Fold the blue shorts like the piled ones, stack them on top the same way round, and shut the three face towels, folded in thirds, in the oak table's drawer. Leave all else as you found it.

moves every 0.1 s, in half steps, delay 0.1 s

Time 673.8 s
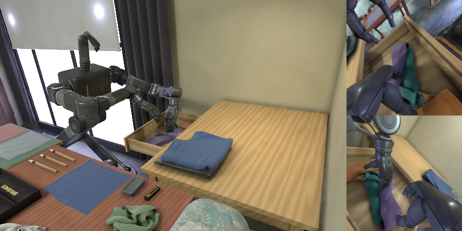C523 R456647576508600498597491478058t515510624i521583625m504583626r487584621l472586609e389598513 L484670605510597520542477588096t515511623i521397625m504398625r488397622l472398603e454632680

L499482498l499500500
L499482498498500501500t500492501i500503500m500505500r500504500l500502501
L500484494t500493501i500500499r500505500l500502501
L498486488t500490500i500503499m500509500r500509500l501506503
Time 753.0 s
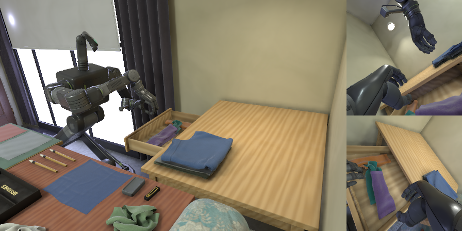C523 R451627566483599501598517496038t515520624i521573625m504573625r487574622l472576609e377586513 L452643607575556466449583523032t515476624i521430625m504429626r487429622l473427610e395664704

B466500501
B484500501
hold
hold
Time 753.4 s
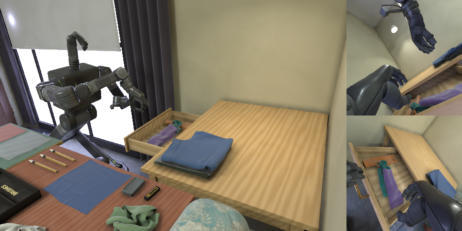C523 R437625575484599500599516497038t515520624i521573625m504573625r487574622l472576609e365587521 L438642615576556466449583523032t515476624i521430625m504429626r487429622l473427610e382664711

hold
hold
hold
hold
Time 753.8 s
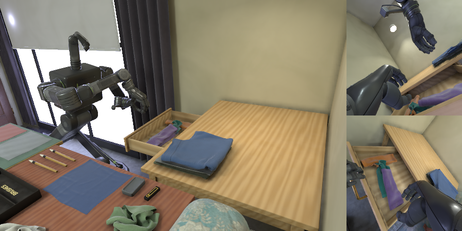C523 R439626574483599501598517497038t515520624i521573625m504573625r487574622l472576609e365586520 L440643614575556466449583523032t515476624i521430625m504429626r487429622l473427610e383664711

hold
hold
hold
hold
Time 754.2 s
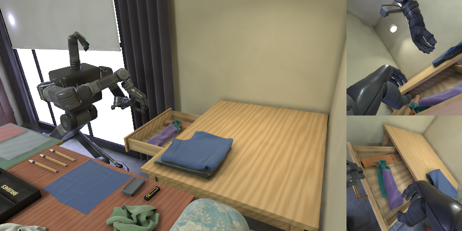C523 R439626574483599501599517497038t515520624i521573625m504573625r487574622l472576609e365586520 L440643614575556466449583523032t515476624i521430625m504429626r487429622l473427610e383664711

L488506507499502498500
L477520513499504496500t500501500r500499500l500499500
L465534520497504493500
L462544523496506491500i500499501
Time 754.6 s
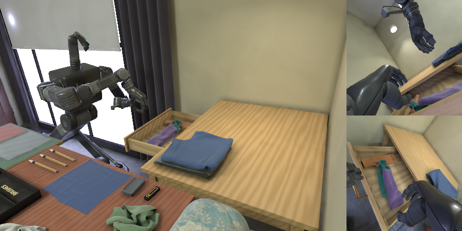C523 R438626574483599501599517497038t515520624i521573625m504573625r487574622l472576609e365586520 L438645615576555465450583523032t515476624i521430625m504429626r487429622l473427610e381663714

L466552522496506489500t500501500e468474551
L472556517496506491500i500499500
L481558512498506494500
L488558509499506498500
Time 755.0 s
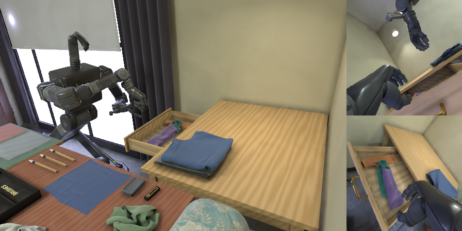C523 R438626574483599501599517497038t515520624i521573625m504573625r487574622l472576609e365587520 L432654620578549461456587523033t515477624i521429626m504429626r487428622l473427610e374658723

L492562507500506500500
L494562507500506500500
L495554504500506500500
L496544501
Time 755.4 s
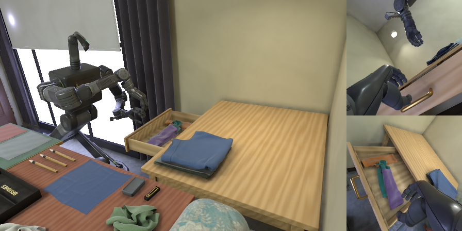C523 R438626574483599501599517497038t515520624i521573625m504573625r487574622l472576609e365586520 L430666621576548457458588524034t515477624i521428625m504429626r487428622l473427610e373656726

L498524501
hold
hold
hold
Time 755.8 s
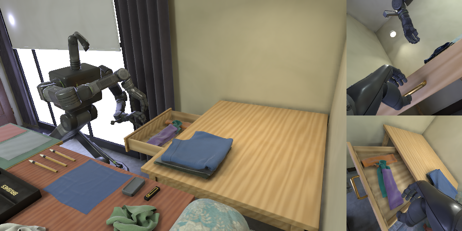C523 R438626574483599501599517497038t515520624i521573625m504573625r487574622l472576609e365586520 L430672621576548456458588524034t515477624i521428625m504429626r487428622l473427610e373656726

L503500497
L508504493
L515508490
L519510488
L521512488
